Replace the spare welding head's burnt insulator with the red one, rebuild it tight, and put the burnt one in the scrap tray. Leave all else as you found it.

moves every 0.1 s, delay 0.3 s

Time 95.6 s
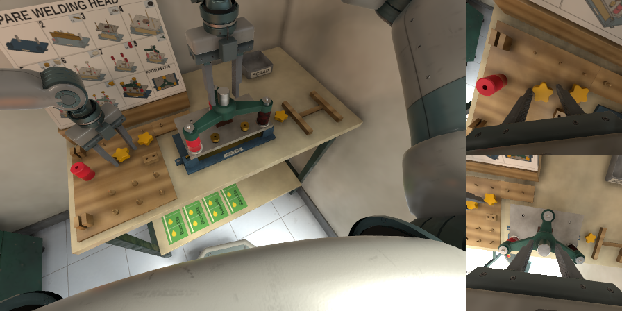C559 R493592348500600500590500544057e578532350 L410637330500600500553500585063e352534279

R501499499500500500460
R501499499500500500461
hold
hold
hold
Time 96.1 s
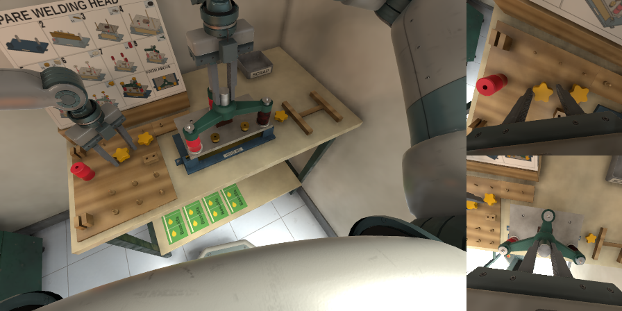C559 R493593348500600500590500544031e578532350 L410637330500600500553500585063e352534279

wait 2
R501495499 L501489499
R501491499 L500478499
R501486499 L498463498500502500500
R501480498 L494454494500504500500
R501478498 L484457485500512500500
R501475498 L473466477500519500500e482490463
R500476499 L463476471500526500500e477497453
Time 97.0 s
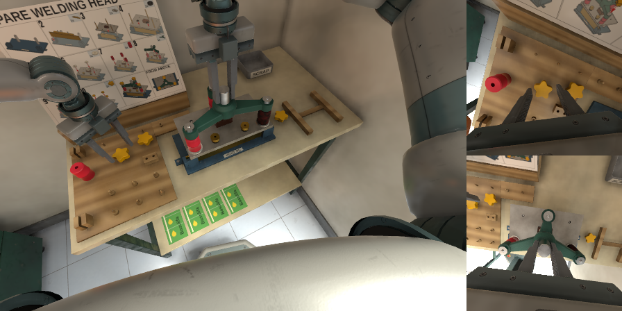C559 R493591348500600499590500544031e578531349 L410631330500600500554500584063e351532277

R500476499 L458482469500528500500e477503449
R500477499 L458488469500528500500e480509451
R502475499 L463494472499525500500
R504474502 L474501479499519501500
R506474505 L485507487500512501500
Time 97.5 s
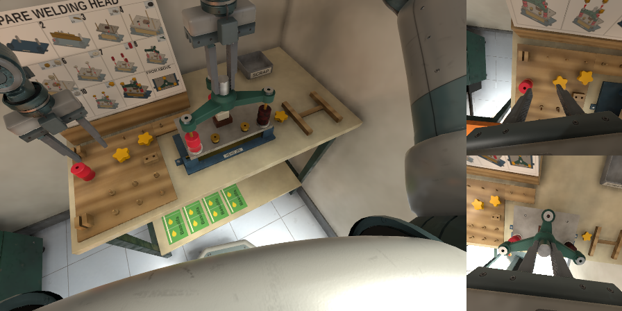C559 R493583348500600500590500544031e577527349 L397617320501600501577499563063e343528259

R510481509 L494510494
R515489515 L498510497
R519499520e515504498
R523506524e518509498
R526511527e520512498 L501500499
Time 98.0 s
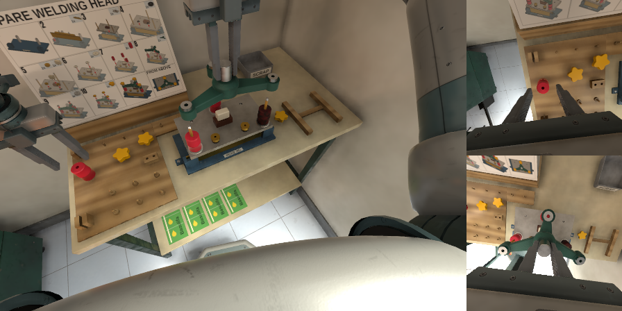C559 R495574350500600500590500545031e578522348 L387619313500600500589499545063e338533246

R527513529e520514498
R528513530e519515498
R528513531e519513497
R528513531e517513497
R528513531e516513497
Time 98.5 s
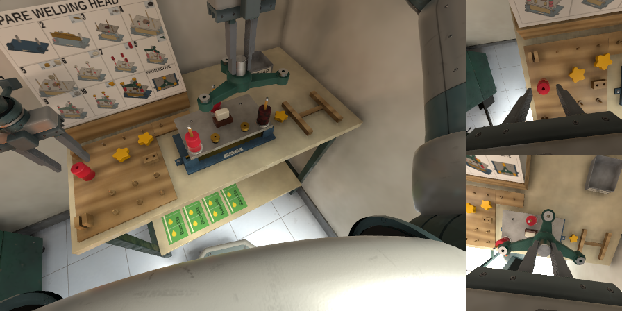C559 R504579362500600500589500545031e586526347 L387620313500600500589500545063e338533246

R528513530e515513497
R528513530e512513498
R528514530e510511498
R528513531e509510498
R528513530e508510498
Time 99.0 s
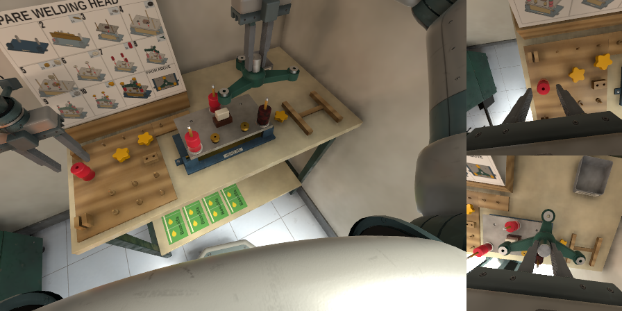C559 R516586375500600499589500545031e594532345 L387620313500600500589500545063e338533246

R528513530e506511499
R528513530e505510499
R528512531e504509499
R528513531e502510500
R527514530e498509502
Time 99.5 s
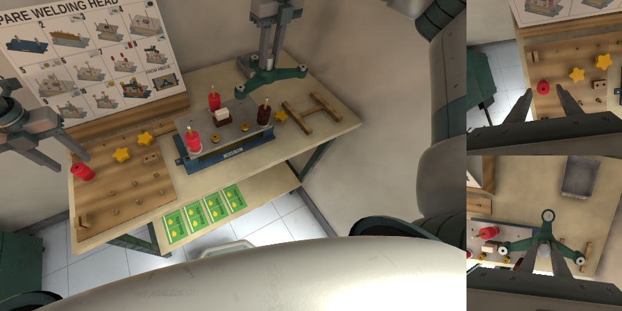C559 R527594389500600499589500545031e599537344 L387620313500600500589500545063e338533246

R526516529e497508502
R525519527
R523522526
R522525524
R519529521
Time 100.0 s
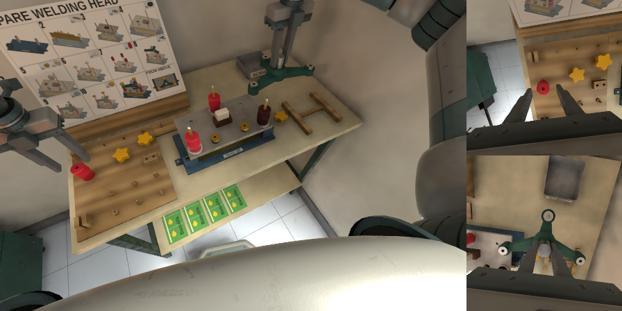C559 R539602403500600499589500545031e600541344 L387620313500600500589500545063e338533246

R516532517
R512533512
R509531508
R505527504
R503520502e494510502
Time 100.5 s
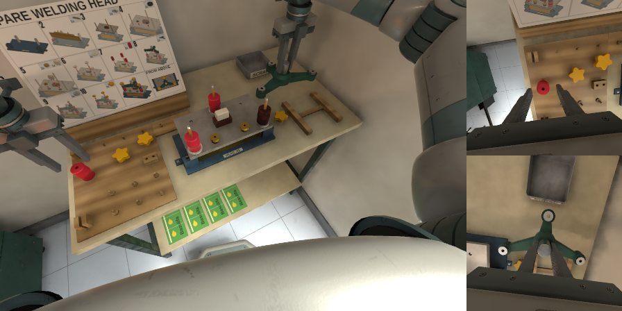C559 R547616413500600500590500545031e599548345 L387620313500600500589500545063e338533246

R501513500e494508502
R501507499e495504502
R500503498e495503502
R500502498e495502502
Re495502502
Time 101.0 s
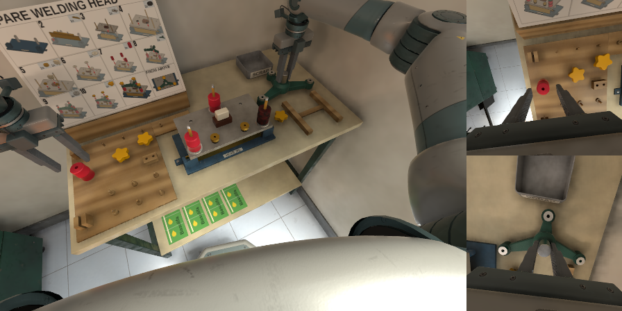C559 R549627415500600500590500544031e598554345 L387620313500600500589500545063e338533245

hold
hold
hold
R500500499500501500525
hold
hold
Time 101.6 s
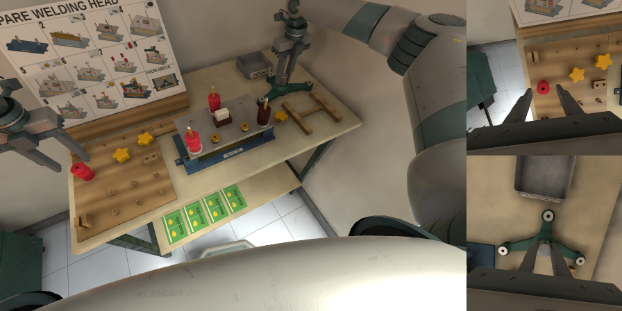C559 R549629415500600500590500545031e598555345 L387620313500600500589500545063e338533246

R501501498500500500500
hold
hold
hold
hold
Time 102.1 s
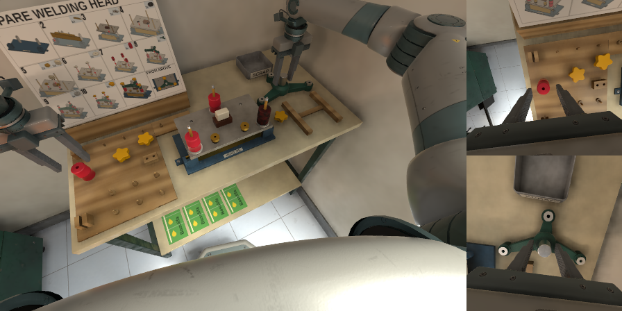C559 R549629415500600500590500544056e598555346 L387620313500600500589500545063e338533246

R501489499
R500477499
R500459498e500478501
R498448494501500500500
R494447484504501501500
R488455471506502502500
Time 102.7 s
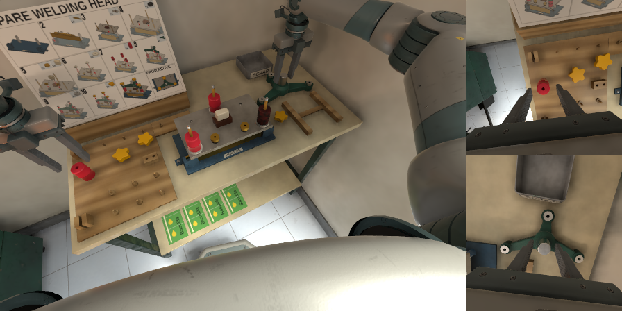C559 R549625415500600500590500544056e598554345 L387620313500600500589500545063e338533246

R483465459509503503500
R480472452510503504500
R477475449511503505500
R477477448511503505503
R476477448511503505500e521490486
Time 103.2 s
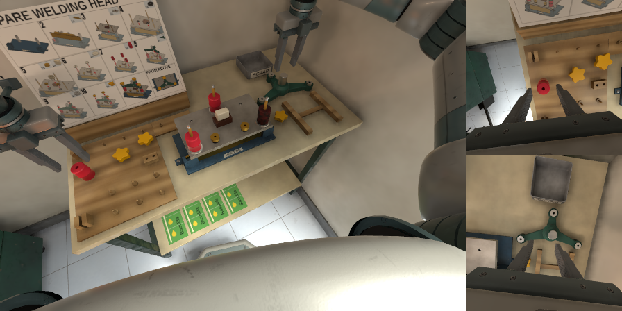C559 R545607407499600506591499542056e606545342 L387620313500600500589500545063e338533246

R476476448511503505500
R476476447511503505500
R476477447510503505500
R476477447510503506500
R476478448510503506500
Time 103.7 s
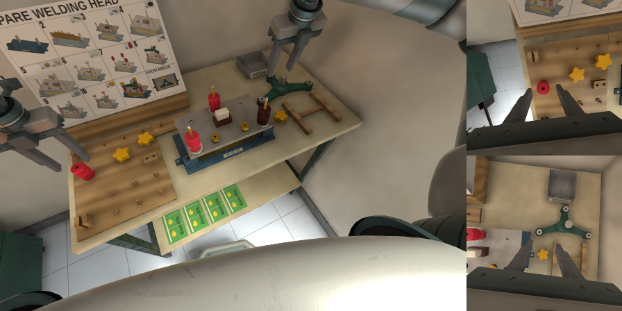C559 R535596384492596526593497537059e618541335 L387620313500600500589500545063e338533246

R478483452510503505500
R481493457509502505500
R486511469506501503500
R491527481503501502500e494514507
R496532491e497516505
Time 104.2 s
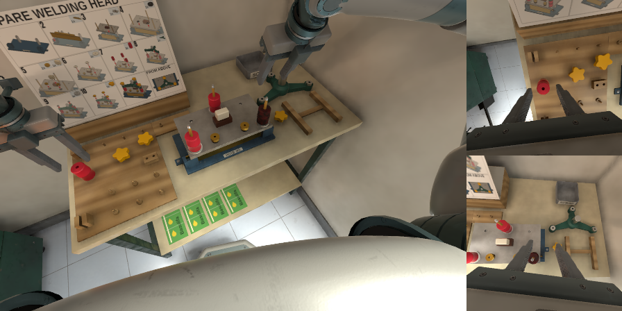C559 R526588365487591540594499533059e619537334 L387620314500600500589500545063e338533246

R499527496500500501500
R500519497
R501513498
R501507499
hold
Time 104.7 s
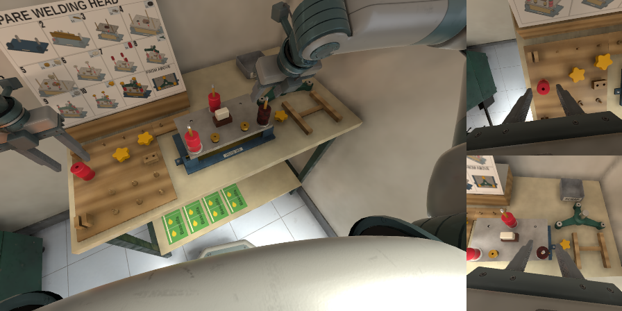C559 R522597356485588545595500531059e616540336 L387620314500600500589500545063e338533246

hold
hold
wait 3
R500509499
R500520499
R500531498
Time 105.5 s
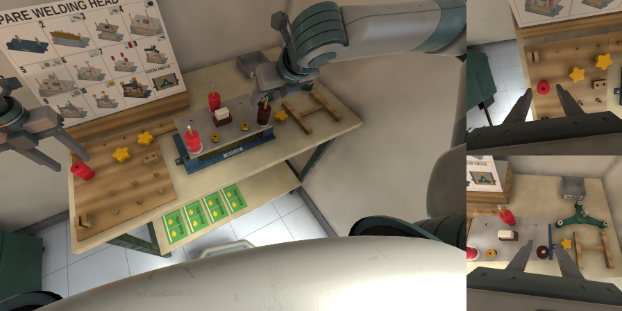C559 R522600356485588545595500532059e616543336 L387620314500600500589500545063e338533246

R501535498
R501531499
R501523499
R501513499
hold
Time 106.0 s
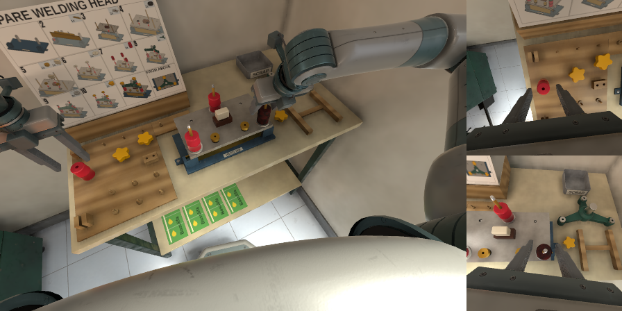C559 R522610356485588545595500532059e616549337 L387620314500600500589500545063e338533246

hold
hold
R501499499500500500460
R501499499500500500460
R501499499500500500460
R501499499500500500463
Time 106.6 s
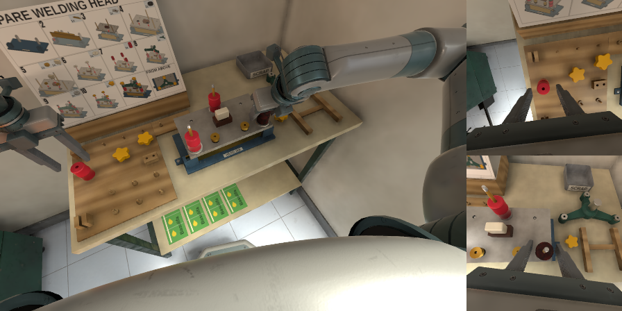C559 R522615356485588545595500532059e616553337 L387620314500600500589500545063e338533246

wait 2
R500490499
R500478499e498485502
R500460499e500473500
R500447499e499464500 Le502497504
R501438499e499461498
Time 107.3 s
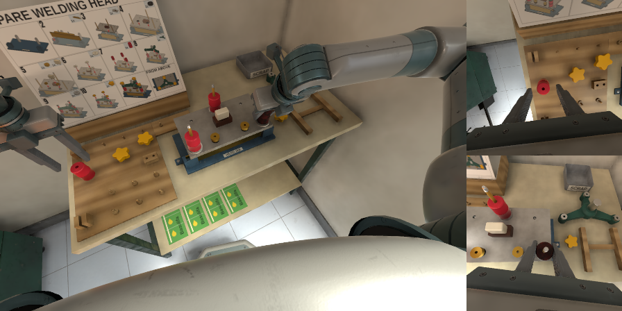C559 R522614356485588545595500532037e616553336 L387620314500600500589500545063e338533246

R501435500e498460497
R501444504e497468497
R501456512500501500500e498475497
R501478526
R501497540500502500500
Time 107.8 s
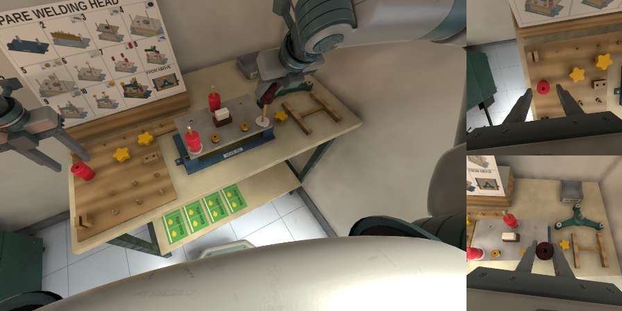C559 R522591356485588545595500532037e616539336 L387620314500600500589500545063e338533247

R501512552501503500500
R502520559501503500500
R502523562501503500500
R502524562e490517508
R502524562501503500500e488515509
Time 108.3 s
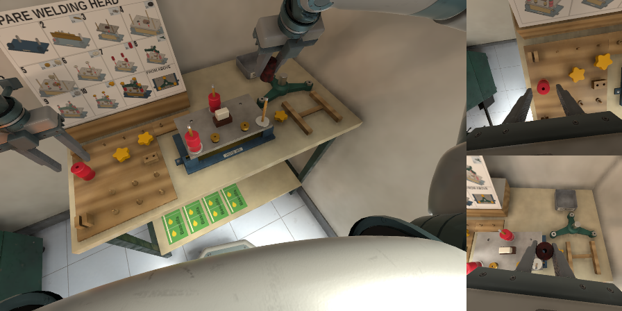C559 R522585368486588545595500530037e615535336 L387620314500600500589500545063e338533247

R502524562502503500500e485514510
R502524562502503500500
R502524563501503500500
R502523563501503500500
R502524563501503500500
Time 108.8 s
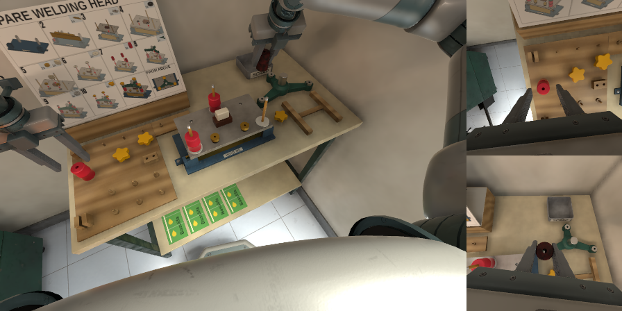C559 R522595395488588545597500526037e611542339 L387620313500600500589500545063e338533246

R502524562502503500500e469514514
R502524562e466513514
R502523562502503500500e462513514
R502524562501503500500e454517515
R502526561501503500500e448519515
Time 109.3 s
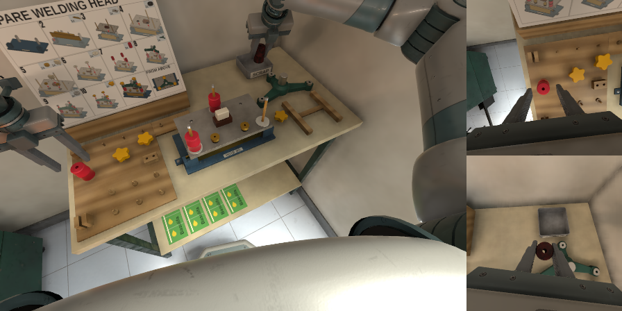C559 R522606424490588546598500522037e600548345 L387620313500600500589500545063e338533246

R501529557501503500500e445518512
R501540543
R501547529
R502546514
R502538505
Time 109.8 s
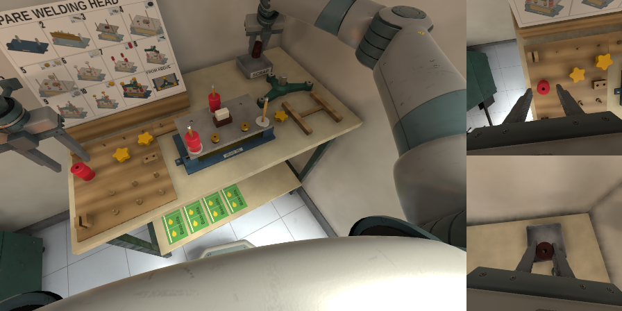C559 R522617448491589545598500518037e582554350 L387620313500600500589500545063e338533246

R502527500
R501518498501500500500
R501510499
R501504499500500500521
hold
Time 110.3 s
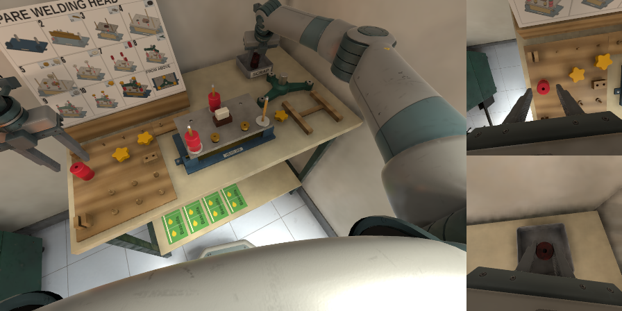C559 R522634456492588547599500517037e572563351 L387620313500600500589500545063e338533246

R500500498
hold
hold
hold
hold
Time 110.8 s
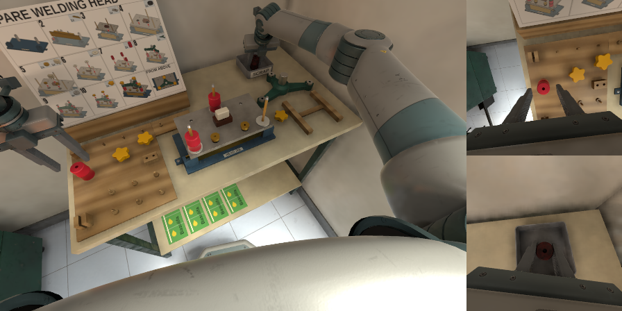C559 R522636456492588547599500517037e571565351 L387620313500600500589500545063e338533246

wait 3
L500508498
L499518497
L499528496
L500532498e499518507
L501529498e500518508
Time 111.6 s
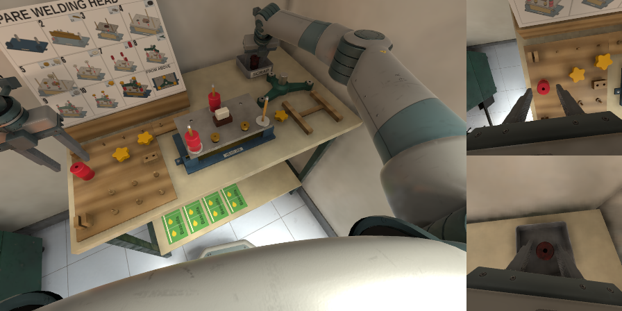C559 R522636456492588547599500517058e571565351 L387620313500600500589500545063e338533246

L501521499500500500500
L501512499
hold
hold
hold
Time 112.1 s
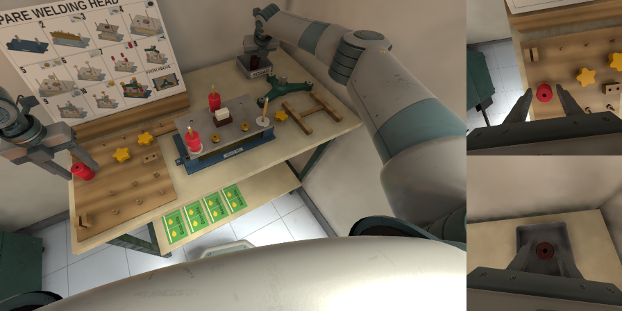C559 R522637456492588547599500517058e571565351 L387633312500600500589500545063e338539248

L501499499500500500460
L501499499500500500460
L501498499500500500460
hold
L501498499500500500460
L501499500500500500490
L501499500500500500490
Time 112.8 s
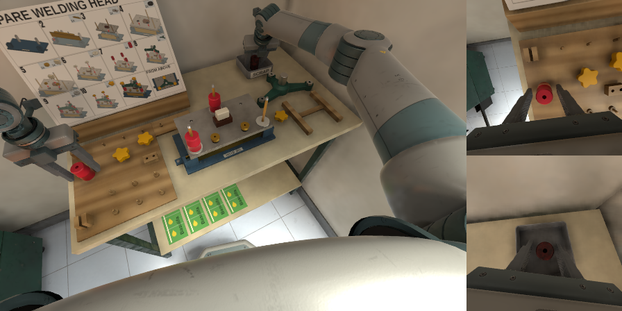C559 R522636456492588547599500517058e571565351 L387634312500600500589500545063e338540248

L501499499500500500490
L501499499
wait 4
R501490499 L501489499
R501478498 L503478500
R501461498 L512465503
R502450497e504472502 L524459506
R505446494499499500500e505470503 L541462510
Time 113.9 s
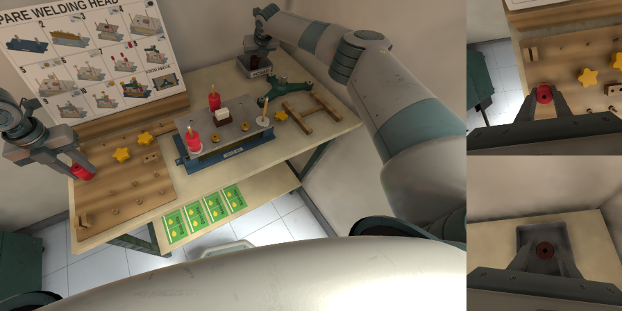C559 R522636456492588547599500517058e571565351 L387633312500600500589500545036e338540248

R510451488496498498500 L554468514
R517466476492496497500 L561474516
R523480465489494495500 L564476516e530476557
R528490457486492495500 L564476516e534476556
R531493453485491495500 L565475516e538475555
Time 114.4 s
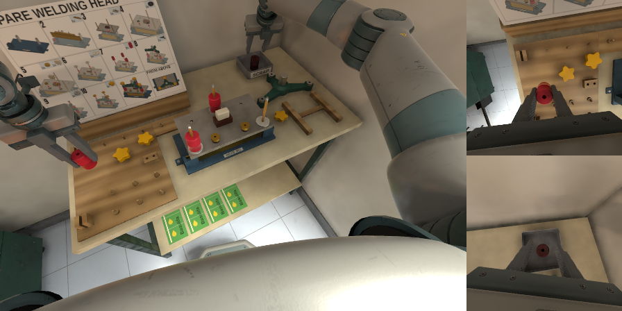C559 R523618455492589546598499518058e575555352 L398619316500600500589500545036e341533256

R532495451484491495500 L564475516e542476553
R532495451483491495500 L564476516
R531496451483490495500 L564477516
R530497452483490495500 L564476517
R528500455484491496500 L564476516
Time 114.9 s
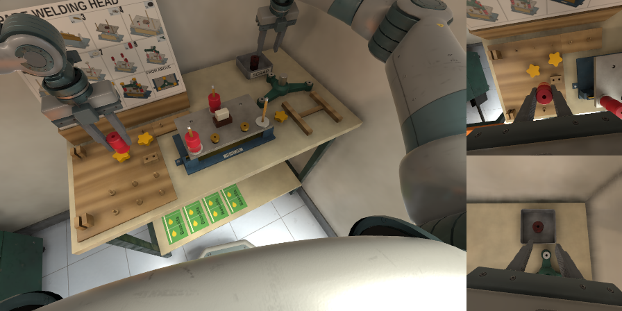C559 R534612438495596528596496529058e587550349 L425610323500600499589500545036e355522279

R525504460486492497500e513499495 L563476516e553481538
R517508472490495498500 L563477516e555482535
R510511482494497499500 L563478517e557483532
R504511491 L564480517
R502510495 L564481517
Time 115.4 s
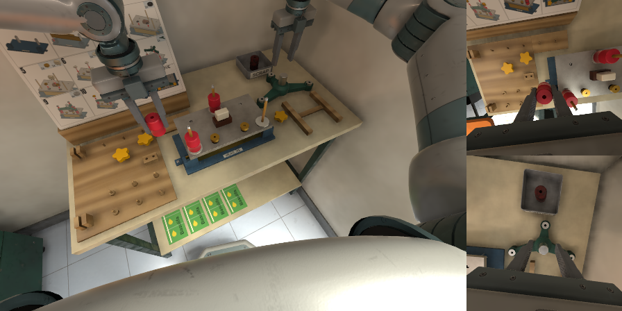C559 R546612419499600506591498542058e597548346 L451600331500600499589500545036e375514298

R500506498 L564482517
R500503498 L564482516
L564482516
L564483516e564496516
L564483516e565496513
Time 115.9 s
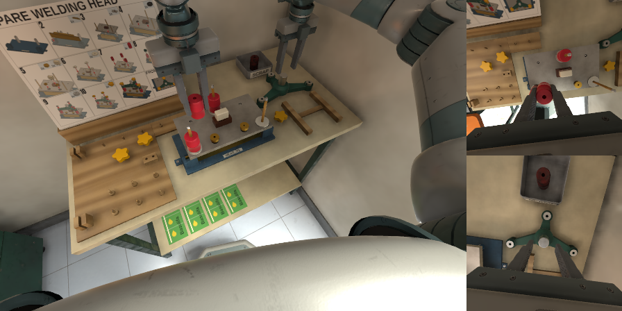C559 R549616415500600500590500545058e599549345 L479591339500600499589501545036e400507311

R499498499 L564483516
L561486516
L554491514
L540499510
L524506506
